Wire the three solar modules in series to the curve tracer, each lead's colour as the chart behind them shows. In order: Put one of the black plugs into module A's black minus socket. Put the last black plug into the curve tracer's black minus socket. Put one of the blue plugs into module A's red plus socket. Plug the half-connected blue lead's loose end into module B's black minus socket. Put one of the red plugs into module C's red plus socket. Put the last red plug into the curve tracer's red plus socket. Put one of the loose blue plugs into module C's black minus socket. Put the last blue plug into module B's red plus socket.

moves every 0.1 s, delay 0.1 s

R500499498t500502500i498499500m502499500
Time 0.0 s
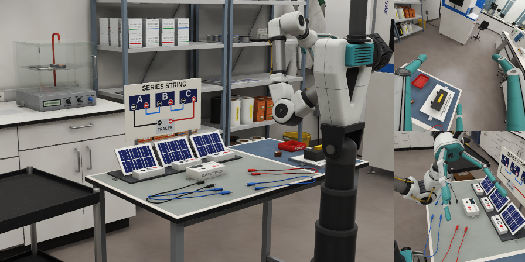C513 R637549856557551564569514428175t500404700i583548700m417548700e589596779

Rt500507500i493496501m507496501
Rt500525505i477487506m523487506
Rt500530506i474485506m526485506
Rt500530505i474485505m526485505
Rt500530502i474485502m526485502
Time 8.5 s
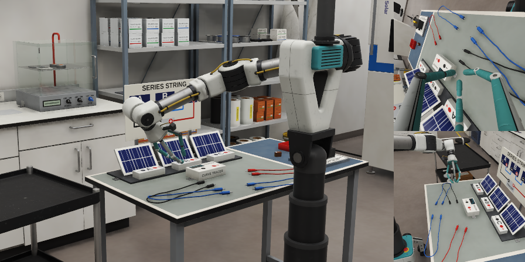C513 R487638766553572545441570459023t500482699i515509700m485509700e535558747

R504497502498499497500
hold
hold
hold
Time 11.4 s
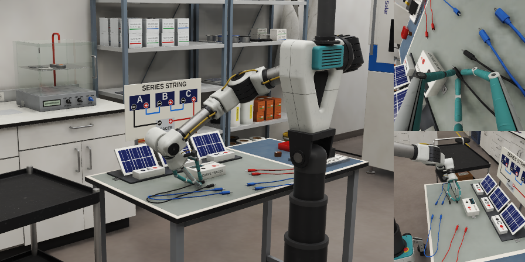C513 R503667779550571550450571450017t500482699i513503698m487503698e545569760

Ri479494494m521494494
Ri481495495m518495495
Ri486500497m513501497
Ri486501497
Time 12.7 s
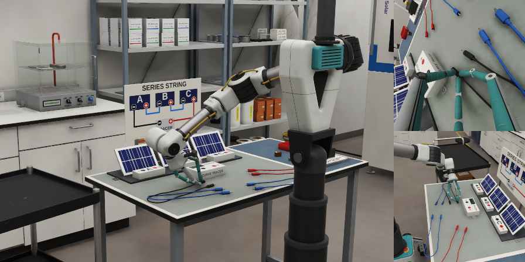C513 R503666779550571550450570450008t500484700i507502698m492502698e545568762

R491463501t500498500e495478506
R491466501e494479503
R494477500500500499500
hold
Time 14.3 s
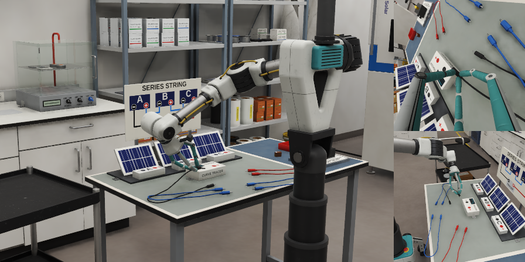C513 R499653780550571550450571450010t500482700i507502698m492502698e544560764

R479485509495513523500
R476483511493516528500
R474481511492517530500
R473482511492517531500
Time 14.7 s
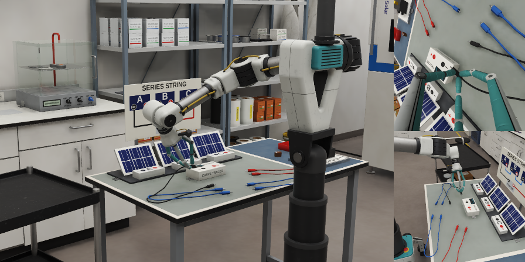C513 R493650782538583540429554455010t500482700i507502698m492502698e548555773

R473482511493517531500e533488537
R474483511493517531500
R474485511493517531500
R474487510492517531500
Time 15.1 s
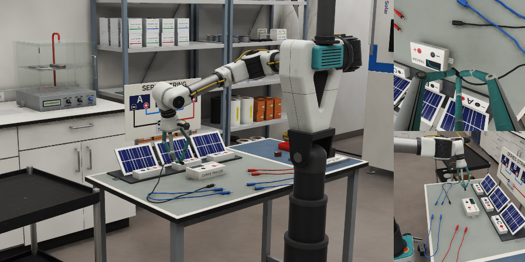C513 R481645786511595527407520469010t500482700i508502699m492502698e560551786

R474490510492517531500
R474492509493517531500
R474494509493517532500
R474495509493517532500
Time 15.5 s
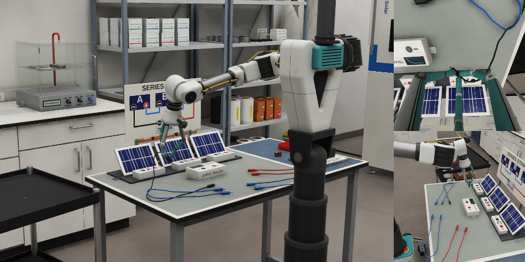C513 R470642789480596520402482489010t500482700i508502699m493502698e572554795

R474496509493517532500
R474497508493517531500e528535503
R476500506493515528500
R478504505494513524500
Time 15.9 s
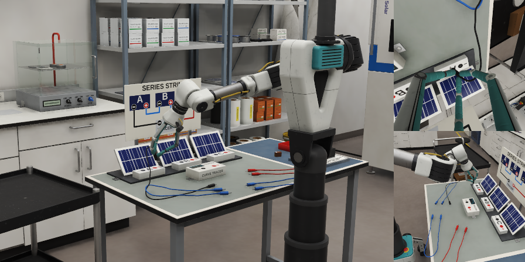C513 R457640793447582520419444514010t500482700i508502699m493502698e585568798

R483511504496509517500
R488515502499505510500
R492515501
R495512500
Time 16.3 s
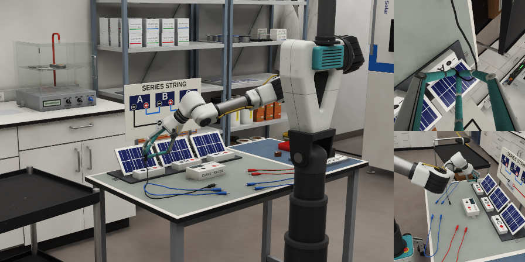C513 R451642795435573522432431525010t500482700i508502699m493502698e587576795

R498506500500500501500
R500503499
hold
hold
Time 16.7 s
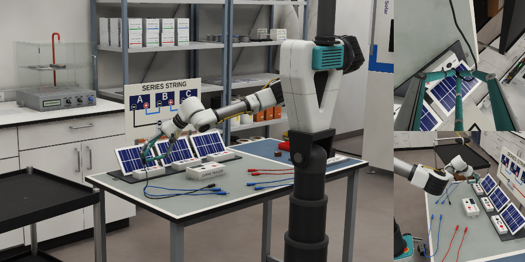C513 R450645796434571523433430525010t500482700i508502699m493502698e587579794

hold
R500502499498502500500
R499504499496504500500
R499504499
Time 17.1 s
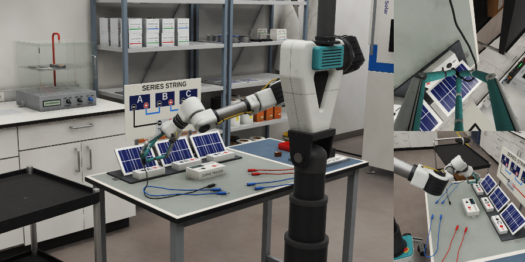C513 R450646796434572523433430526010t500482700i508502699m492502698e587579793

R499502499
R499502500
R498502501
R497503502
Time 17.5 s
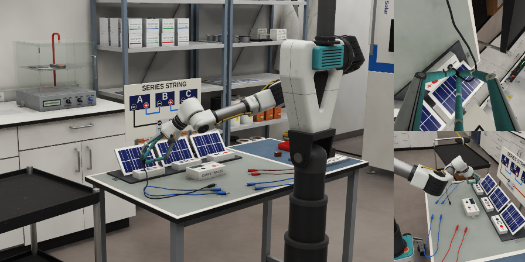C513 R450647796434572522434431530010t500482700i508502699m493502698e586580793

R497503502
R498503501
R500502500
R500501499
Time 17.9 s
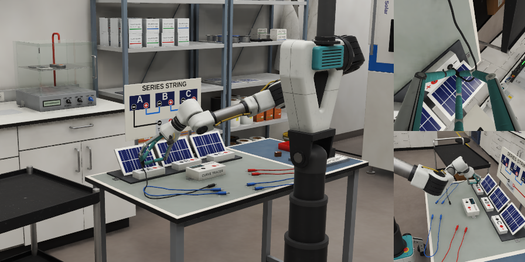C513 R449649797434572522434431530010t500482700i508502699m493502698e585580792

hold
hold
hold
R501503498
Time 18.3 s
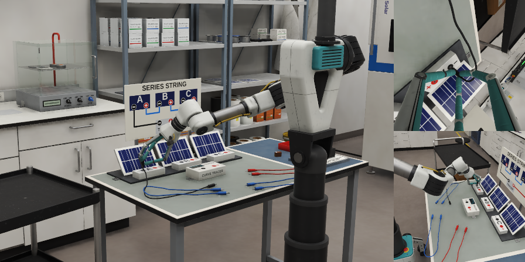C513 R449649797434572522434431530010t500482700i508502699m493503698e585581792

R502507498
R503510497
R504512497
R504514498
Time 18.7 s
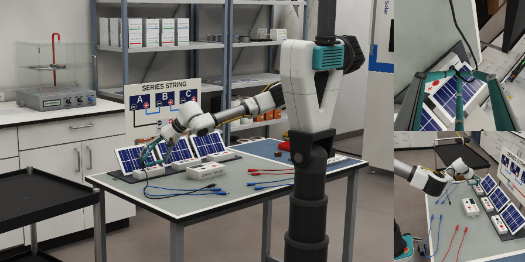C513 R449651796434572522434431529011t500482700i507505699m492506699e586582791

R504514498
R504516498i486494495e501504498
R504518498i486492495m513492495
R505520499i486490494m512489495
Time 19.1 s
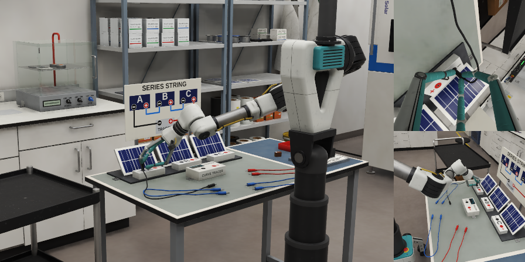C513 R450653796434571523435430529015t500482700i508508699m493509699e586583791

R504519498
R504519499i486491495m513490495
R503518499
hold
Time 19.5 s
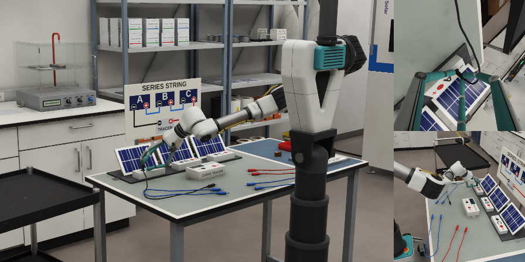C513 R451654796433570523436429529020t500482700i507513699m492514699e587585790

hold
R498506501
R496497502
R494491502
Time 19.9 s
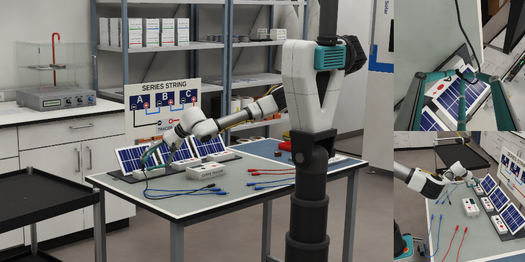C513 R450654796433571523435430529017t500482700i508511699m492511699e587584791

R494489501
R497491500i486496496m513495496
Ri487501496m513499496
Rm513502497
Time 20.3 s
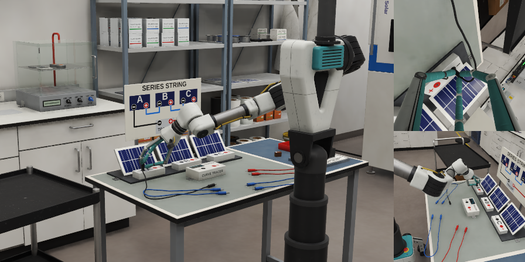C513 R449652796435572522434431530010t500482700i507503699m492504699e585582791

hold
hold
Ri509507501m491506501
Ri511508501m490507501
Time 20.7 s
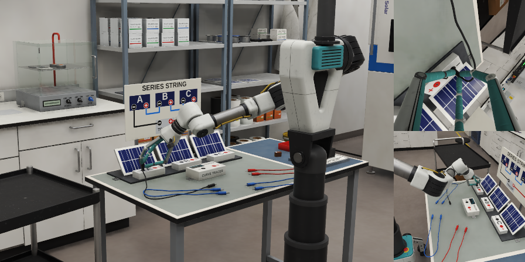C513 R449652797435572522434431530010t500482700i507503699m492504699e585582791

R501496499i512508501m489507500
R502498498m496501500
R506493496499500499500i504502500m501499500
R511486494499500497500m503498500
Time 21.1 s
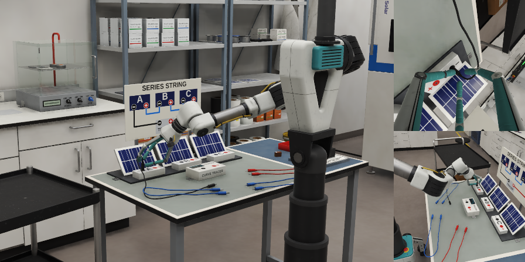C513 R449650797434572522434431530027t500482700i519511700m482511700e586581792

R518476492498500494500i501500500e506477515
R524469490498499490500i497498500
R528470488499496485500i496498500
R530477484501492481500i496498500
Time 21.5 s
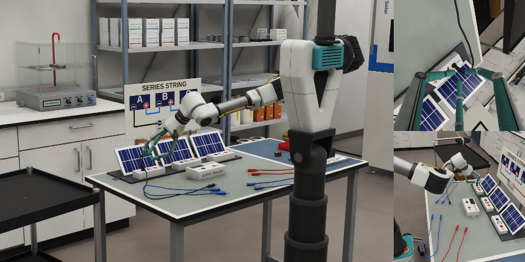C513 R456643794440577521429437531025t500482700i518510700m485509700e588575796

R529486483503488477500
R528494482505484474500
R527498480505482472500
R527501480506482471500
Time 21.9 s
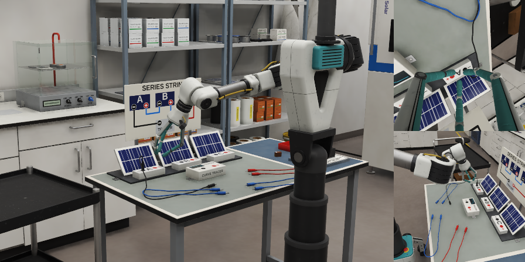C513 R467639789460590517411457516023t500482700i515509699m485509700e585563800

R527501479506482471500
R527502480506482472500
R527503479506482472500e466482483
R527505480506482472500e464486479
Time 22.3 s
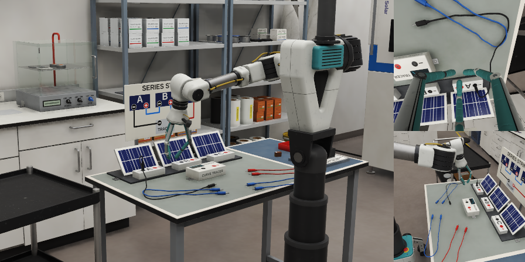C513 R480641781492598518401493491023t500482700i515509699m485509700e572553795

R527508479507482472500e464490476
R527511479507482472500
R527513478507482472500
R527513478506482472500
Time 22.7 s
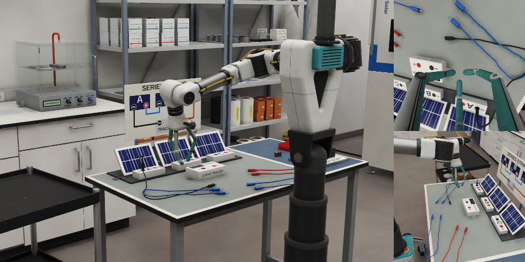C513 R490644776516595526407523472023t500482700i515509699m485509700e563551789

R527515478506482472500
R527515478506482472500
R526514479506483474500e470506462
R523512482506485477500e475502465
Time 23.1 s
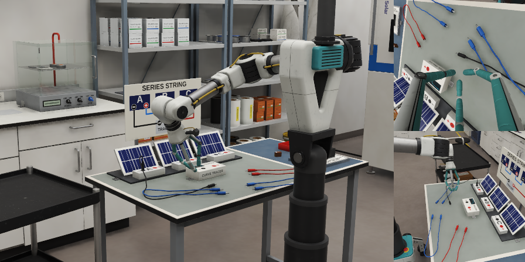C513 R503650768542582540431557455023t500482700i515509699m485509700e549555775

R518509486505489483500e480502471
R514507489503492487500
R509504493
hold
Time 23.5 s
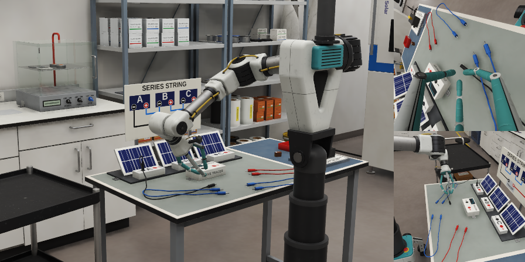C513 R508652765550572548447569451023t500482700i515509699m485509700e545555767

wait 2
R500499499
R500500499
R499508497501500500500
R499517496
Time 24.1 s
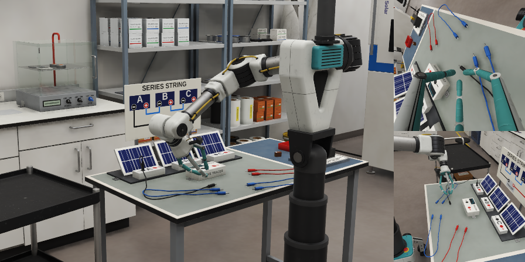C513 R509652765551571548449570451023t500482700i515509699m485509700e544556766

R504527500501500499500
R509532507
R513531511
R512525511
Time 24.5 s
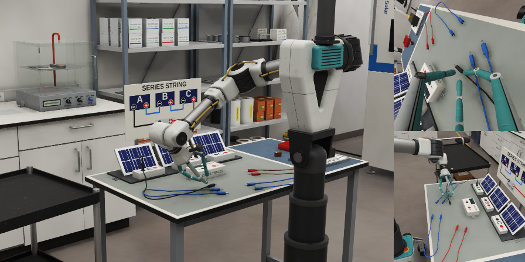C513 R510660765552570549449571452023t500482700i515509699m485509700e544562764

R509516507
R505509503
R504506501
hold
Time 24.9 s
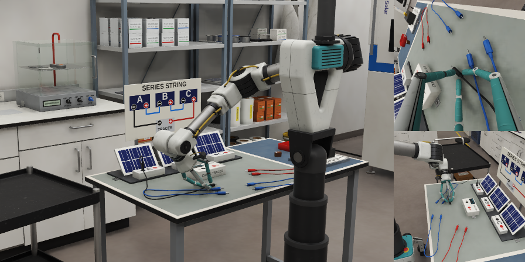C513 R513667769551570549449571452018t500482700i514505698m486505698e546566765

Ri502506502m498506502
R502503500i503508503m497508503
Ri503509503m497509503
Ri483495496m517495496
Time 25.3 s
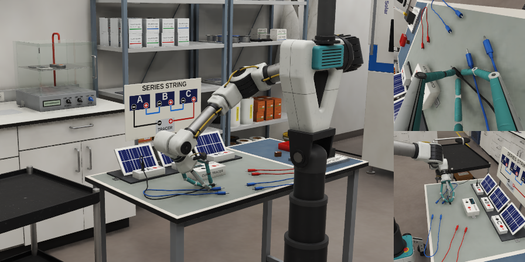C513 R513667769551570549449571452017t500482700i513504698m487504698e546566765

Ri479494494m521494494
Ri482495495m518495495
Ri486501497m514501497
hold
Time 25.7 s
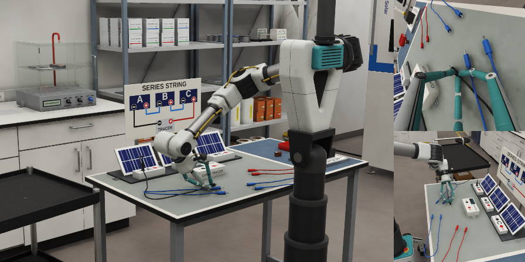C513 R513668769551570549449571451010t500481700i508500697m493500697e546566765

Rt500502499
Ri487501496
hold
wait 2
R501496499
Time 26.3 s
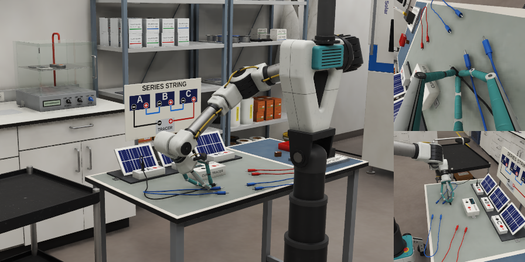C513 R513667769551570549449571452009t500483699i508500698m493500698e546566765

R501490500
R501478503e500483510
R500467506e501475514
R499462508
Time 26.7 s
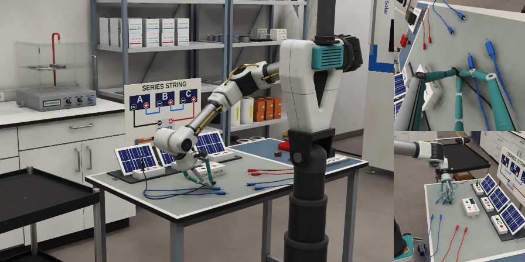C513 R513663770551570549449571451008t500483699i507502698m493503699e547564766

R499466508500501500500t500499500i486498495
R499477506t500499501i484497495
R500488502i483496495
hold
